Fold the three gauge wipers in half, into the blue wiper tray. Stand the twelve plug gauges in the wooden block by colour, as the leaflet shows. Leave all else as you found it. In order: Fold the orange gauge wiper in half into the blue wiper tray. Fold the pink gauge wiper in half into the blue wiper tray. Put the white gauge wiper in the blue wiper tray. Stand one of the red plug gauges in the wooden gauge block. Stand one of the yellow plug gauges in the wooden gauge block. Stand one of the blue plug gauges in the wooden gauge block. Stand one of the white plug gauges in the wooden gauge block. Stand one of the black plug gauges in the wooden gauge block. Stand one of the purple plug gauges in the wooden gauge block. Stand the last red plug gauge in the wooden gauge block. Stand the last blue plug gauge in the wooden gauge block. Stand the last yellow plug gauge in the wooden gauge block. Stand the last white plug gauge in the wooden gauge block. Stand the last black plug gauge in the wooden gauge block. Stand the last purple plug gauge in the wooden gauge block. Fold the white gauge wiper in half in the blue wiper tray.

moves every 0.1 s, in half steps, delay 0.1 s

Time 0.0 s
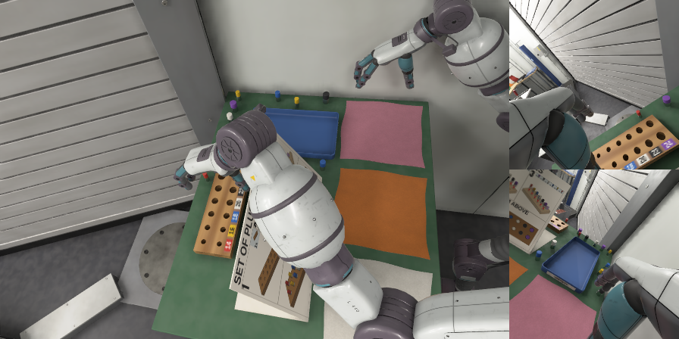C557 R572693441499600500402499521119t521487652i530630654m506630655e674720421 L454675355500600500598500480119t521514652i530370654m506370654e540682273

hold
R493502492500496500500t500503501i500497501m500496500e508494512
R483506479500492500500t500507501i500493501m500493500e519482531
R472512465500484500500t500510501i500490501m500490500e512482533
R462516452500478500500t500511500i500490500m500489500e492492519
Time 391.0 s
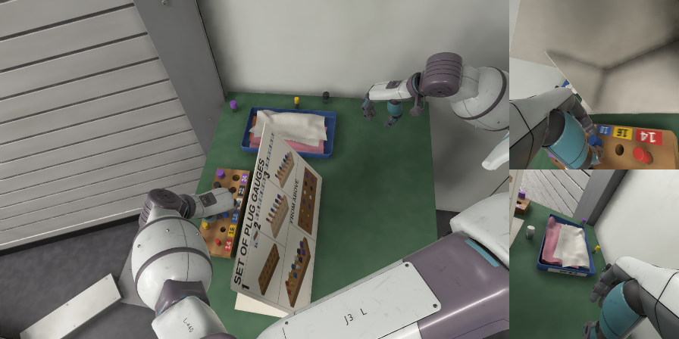C557 R569714424500600500426500567036t521529654i530586654m506586654e690712396 L447724358495598521414506450007t521461653i523422655m509444579e475626249

Lt500508500m500502509
Lt501506500i500498500m500501505
Lt501504501m500502505
Lm500501505
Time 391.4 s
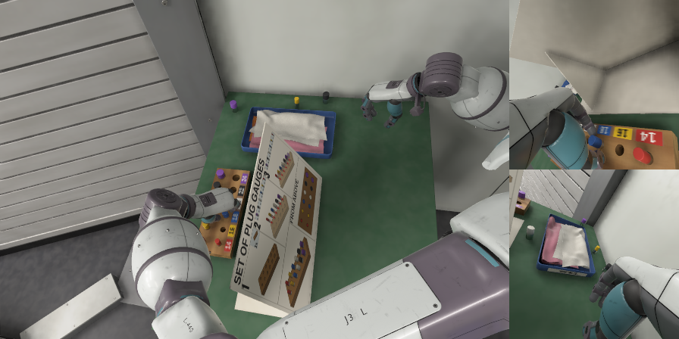C557 R569714424500600500426500567036t521529654i530586654m506586654e690712396 L448724358495598521414506450015t521468653i523418655m509446586e475626249

L500496500
L500490500
L500478500t500499500m499499502
L500468500t500497500
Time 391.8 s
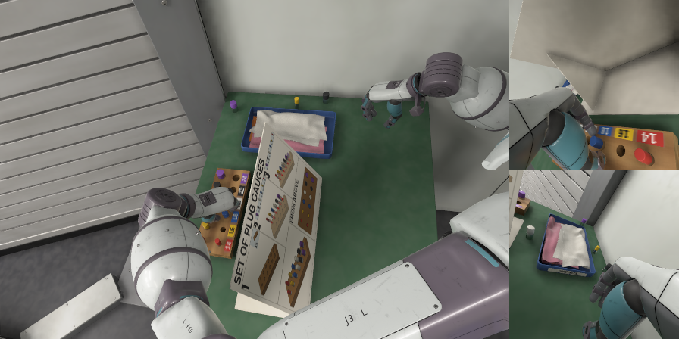C557 R569714424500600500426500567036t521529654i530586654m506586654e690712396 L448722358495598521414506450016t522469654i523418655m509447591e475626249

L500466500m500499502
L500470500
L500482500
hold
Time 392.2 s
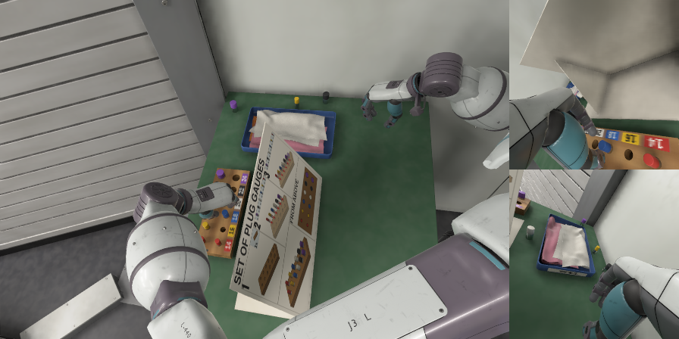C557 R569714424500600500426500567036t521529654i530586654m506586654e690712396 L448715358495598521414506450014t522466654i523418655m509446593e476623247

L500500500
hold
hold
Le498490503
Le493480505
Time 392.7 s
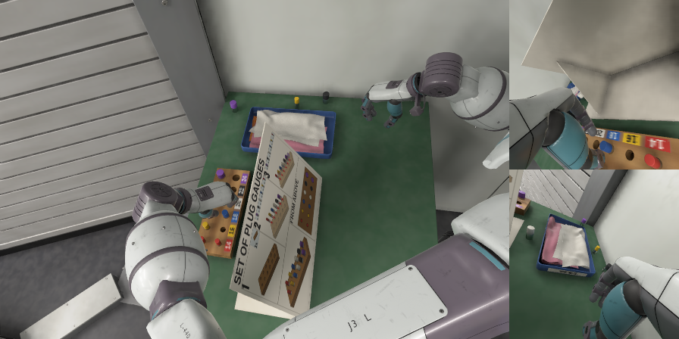C557 R569714424500600500426500567036t521529654i530586654m506586654e690712396 L448715358495598521414507450014t522466654i523418655m509446593e476623247

Le492476507
Le492478507
Le494476508
Le493476509
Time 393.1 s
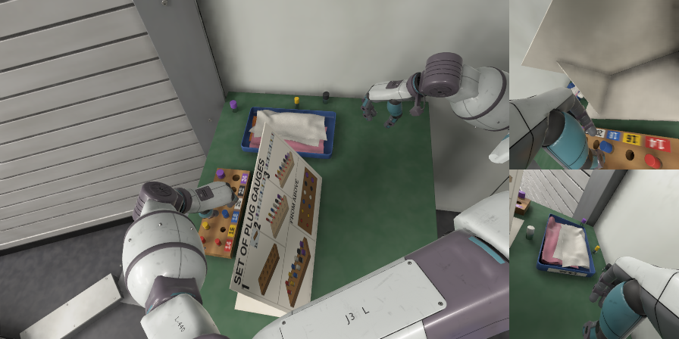C557 R569714424500600500426500567036t521529654i530586654m506586654e690712396 L447715358495598521414506450014t522466654i523418655m509446593e474619248

Le493476509
Le493478509
Le493476509
Le494474511
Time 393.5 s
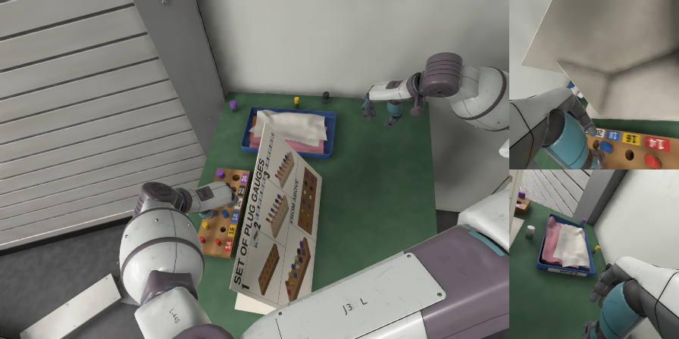C557 R569714424500600500426500567036t521529654i530586654m506586654e690712396 L448715358495598521414506450014t522466654i523418655m509446593e473614250

Le494476511
Le494474511
Le493476512
Le493476515
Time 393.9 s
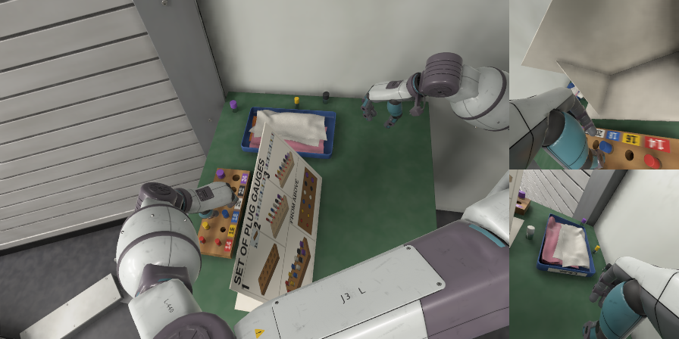C557 R569714424501600500426500567036t521529654i530586654m506586654e690712396 L448716358495598521414506450014t522466654i523418655m509446593e471609252

Le494474513
Le493474515
L500502497
hold
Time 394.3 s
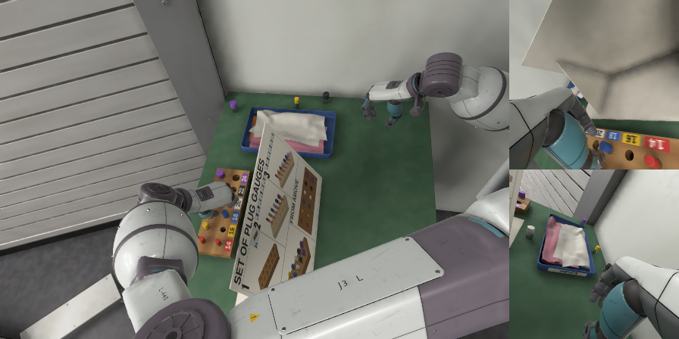C557 R569714424501600500426500567036t521529654i530586654m506586654e690712396 L448716358495598521414507450014t522466654i523418655m509446593e470604255

hold
hold
hold
hold
L503492515498500503500
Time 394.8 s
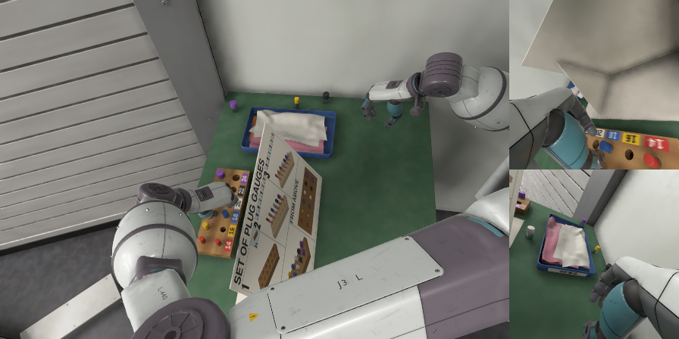C557 R569714424500600500426500567036t521529654i530586654m506586654e689712396 L447715358495598521414507450014t522466654i523418655m509446593e470603255

L507484533495502506500e496500515
L510480554495502506500e492508529
L513484567493502505500e489510543
L516488579495504503500e484504559
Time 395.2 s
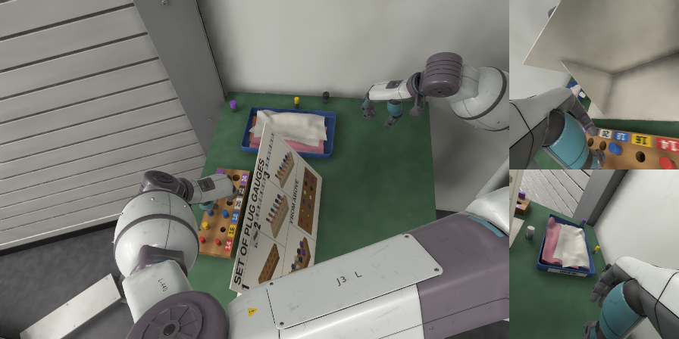C557 R569714424500600500426500567036t521529654i530586654m506586654e689712396 L448713364492598519413503451014t522466654i523418655m509446593e469603258

L515490586499506502500e482500570
L514494588500508500500
L511490588502510501500
L514496588502512501500
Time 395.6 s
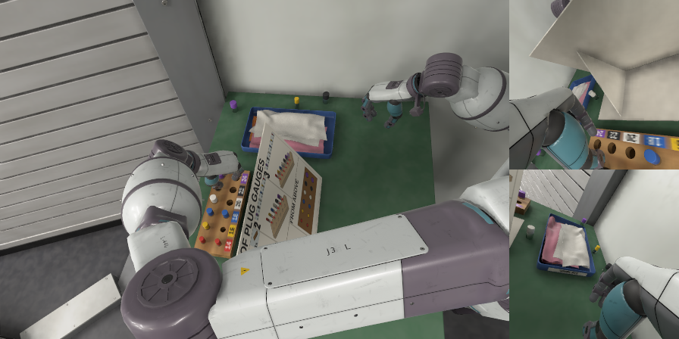C557 R568714424500600500426500567036t521529654i530586654m506586654e689712396 L452710383492598517411500455014t522466654i523418655m509446593e465605276

L514498588500512500500e493504589
L516496589500512500500e496502592
L516496589502514501500e500504590
L521500586502514501500e503510587
